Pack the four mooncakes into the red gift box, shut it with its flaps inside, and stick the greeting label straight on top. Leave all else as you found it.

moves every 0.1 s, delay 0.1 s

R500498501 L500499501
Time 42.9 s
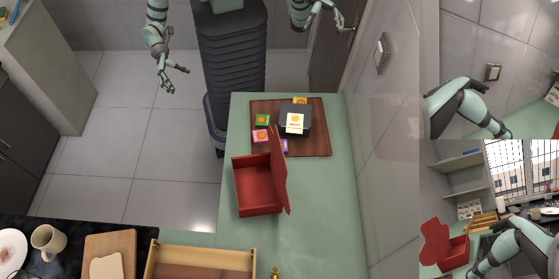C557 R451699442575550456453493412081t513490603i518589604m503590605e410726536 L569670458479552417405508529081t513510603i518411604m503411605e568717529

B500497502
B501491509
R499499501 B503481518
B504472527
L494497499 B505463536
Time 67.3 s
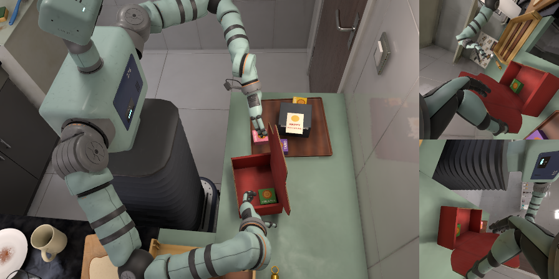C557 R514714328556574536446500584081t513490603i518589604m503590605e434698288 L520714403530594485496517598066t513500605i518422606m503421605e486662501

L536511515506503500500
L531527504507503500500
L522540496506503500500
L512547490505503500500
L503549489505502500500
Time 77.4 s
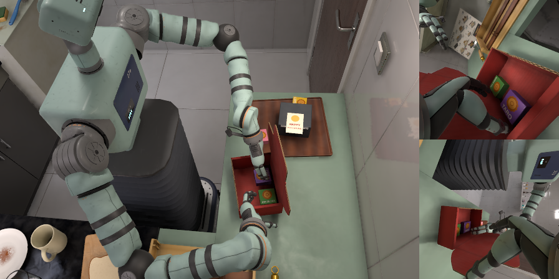C557 R514714328556574536446500584081t513490603i518589604m503590605e435698288 L518744379529596503487500599066t513500605i518422606m503421606e492679468

L488467536499490496500
L487481545499488496500
L490493550499487496500
L495501553499487496500
L500506553499486497500
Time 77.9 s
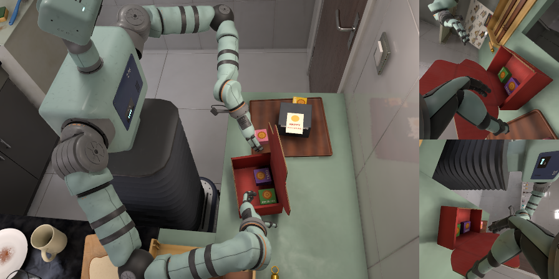C557 R514714328556574536446500584081t513490603i518589604m503590605e435698288 L512732403535593509465505593066t513500605i518422606m503421606e486676494

L506508551498484497500
L514508550498483497500e479502534
L522507547498482498500
L528506543497482498500
L533504539497483498500
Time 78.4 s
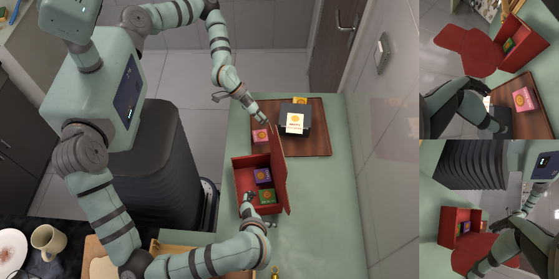C557 R514714328556574536446500584081t513490603i518589604m503590605e435698288 L519736428536592515440510579066t513500605i518422606m503421606e476677509

L537503536497483499500
L540503533497483499500
L541505531497484499500e501499499
L542508529497484500500
L544511525496485500500
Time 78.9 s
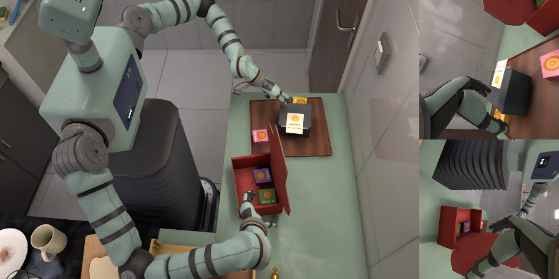C557 R514714328556574536446500584081t513490603i518589604m503590605e435698288 L540740448531593520419515556066t513500605i518422606m503421606e472676513

L543515521496485499500
L540519516497486499500
L532520510497489500500
L522516504498492500500
L512510501499495499500
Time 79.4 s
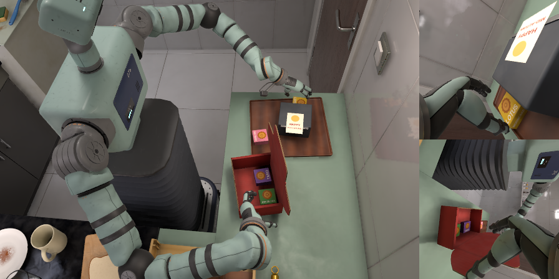C557 R514714328556574536446500584081t513490603i518589604m503590605e435698288 L560750458526594521407518533066t513500605i518422606m503421606e477683505

L504503499
hold
L499499500500500500500
L499499500
hold
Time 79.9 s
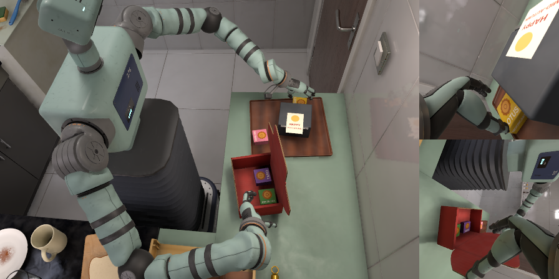C557 R514714328556574536446500584081t513490603i518589604m503590605e435698288 L562752458525594521406519530066t513500605i518422606m503421606e478685501

L499502500
L498508500
L498513500500499500500
L498516500e501508491
L498516500
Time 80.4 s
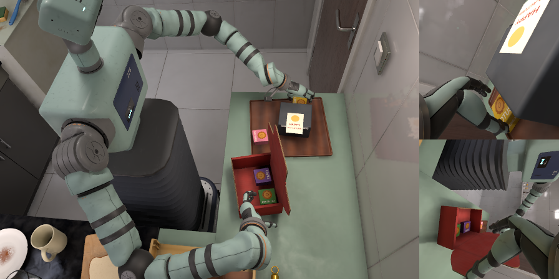C557 R514714328556574536446500584081t513490603i518589604m503590605e435698288 L562757458525594521406518529066t513500605i518422606m503421606e477688500

L499512500
L499508500
hold
hold
hold
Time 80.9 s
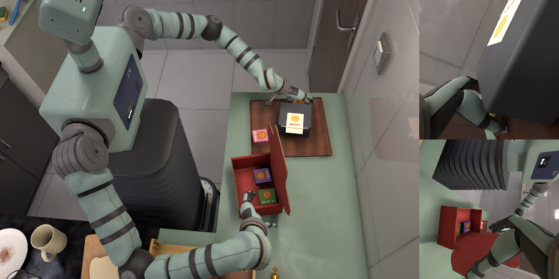C557 R514714328556574536446500584081t513490603i518589604m503590605e435698288 L562762458525594521406518529066t513500605i518422606m503421606e477691497

Lt500496500i500504500m500504500
hold
Lm500504500
Lt499497500i500504500m500505500
Lt499496500m500505500
Li500504500m500505500
Lt500497500i500504500m500505500
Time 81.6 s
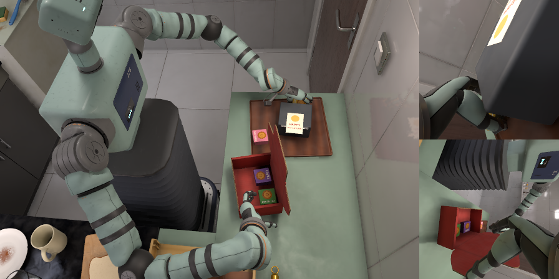C557 R514714328556574536446500584081t513490603i518589604m503590605e435698288 L562762458525594521406518529055t513495605i518428606m503428606e477691497

Lt500502500i500500499m500500499
Lt500497500i500501500m500501499
Lt500491500i500503500m500502499
Lt501487500i500506500m500504500
Lt501489500
L499493500i500507500m500505500
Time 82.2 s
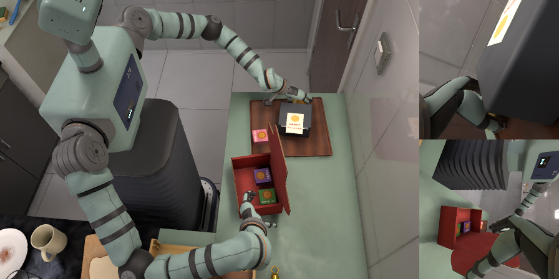C557 R514714328556574536446500584081t513490603i518589604m503590605e435698288 L562762458525594521406518529052t513494605i518429605m503429605e477691497

L499484501500499500500
L499472503t500490499
L498461506500498499500t500489499
L490459506500500499500e498477521
L477465502500505499500
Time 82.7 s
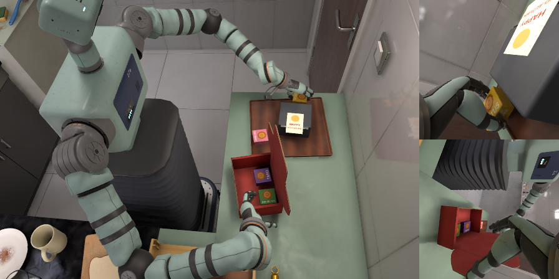C557 R514714328556574536446500584081t513490603i518589604m503590605e435698288 L562751459525594522406519527052t513494605i518430606m503430605e477685502

L466474494500511500500
L458483485499515500500
L455490477499517500500
L456494471500518500500
L457496468500519500500e497496505
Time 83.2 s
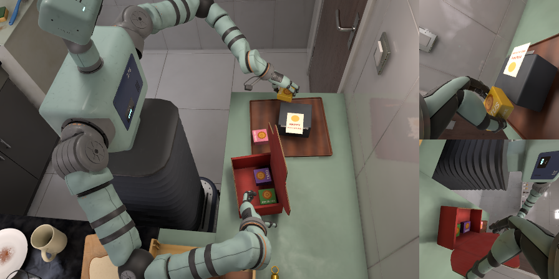C557 R514714328556574536446500584081t513490603i518589604m503590605e435698288 L544738453531594516414521546052t513494605i518430606m503429606e471677515

L459497465500519501500
L461498463500519501500
L463498461500518500500
L466498459500518500500
L468498458500518501500
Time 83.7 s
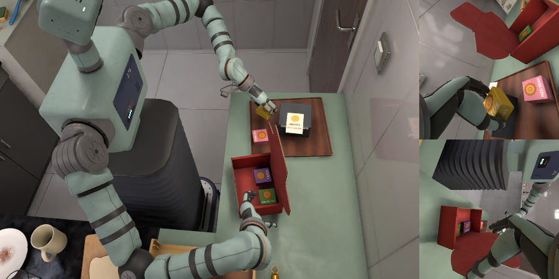C557 R514714328556574536446500584081t513490603i518589604m503590605e435698288 L524737432535594505434520573052t513494605i518430606m503429606e471678514

L471498456500517501500e516505477
L474499454500516500500e518505472
L478499453500516500500e519505468
L481499452500515501500e519505464
L485499451500514501500e519503460
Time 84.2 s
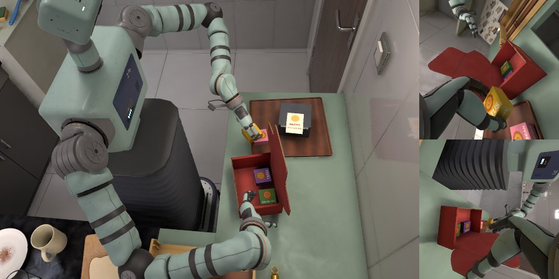C557 R514714328556574536446500584081t513490603i518589604m503590605e435698288 L510737406534594495461519590052t513494605i518430606m503429606e480682501

L489499450500513500500e518500457
L492499449499512500500e516498454
L495500449499511500500e514495452
L498502450500510500500e511494451
L500502452500509500500
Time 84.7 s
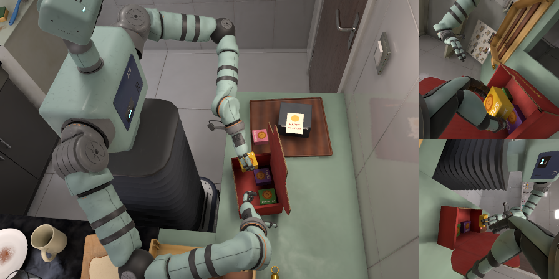C557 R514714328556574536446500584081t513490603i518589604m503590605e435698288 L506738375531594487485519597052t513494605i518430606m503429606e491681472

L500502460500507500500
L500501472500505500500
L500500484499503500500
hold
hold
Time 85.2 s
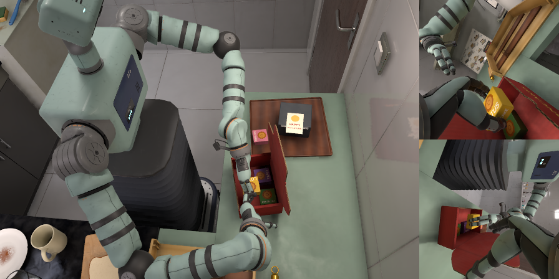C557 R514714328556574536446500584081t513490603i518589604m503590605e435698288 L507740358529594484495518598052t513494605i518430606m503429606e493679458

L499498502
hold
L498503500
L498512500
L497523499
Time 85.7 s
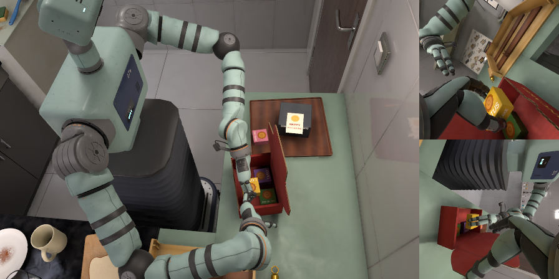C557 R514714328556574536446500584081t513490603i518589604m503590605e435698288 L507741358529594484495519598052t513494605i518430606m503429606e492680458

L495532498500500500500
L495534499
L496530500
L498523500
L499515501
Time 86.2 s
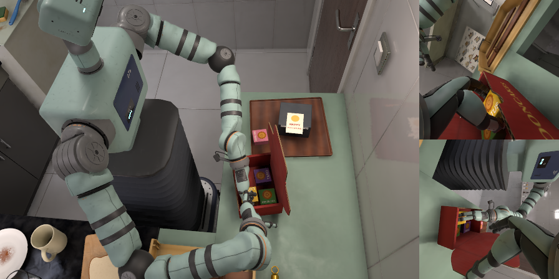C557 R514714328556574536446500584081t513490603i518589604m503590605e435698288 L505759357529594484495518598052t513494605i518430606m503429606e486693453

L499508501
Lt499489499
hold
hold
hold
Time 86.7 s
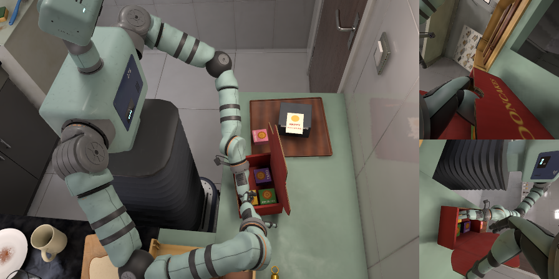C557 R514714328556574536446500584081t513490603i518589604m503590605e435698288 L505762356529594484495518598052t512494604i518430606m503429606e485694453

Lt500492500i499505500m500503500
Lt500497500i500502500m500501500
Lt500501500i500499500m500499500
Lt500501500i500499500m500499500
Lt500502500i500498500m500498500
Lt500502500i500497500m500497500
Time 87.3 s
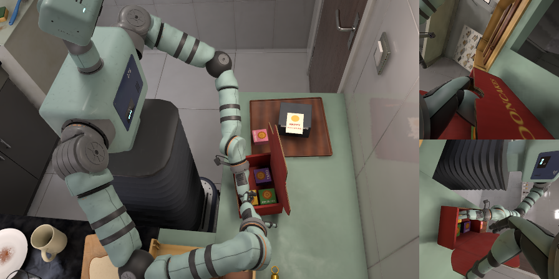C557 R514714328556574536446500584081t513490603i518589604m503590605e435698288 L505762356529594484495518598055t512496604i518428606m503428606e485694453

Lt500505500i500494500m500494500
Li500494500m500494500
Lt501503500
hold
L499497501m500499499
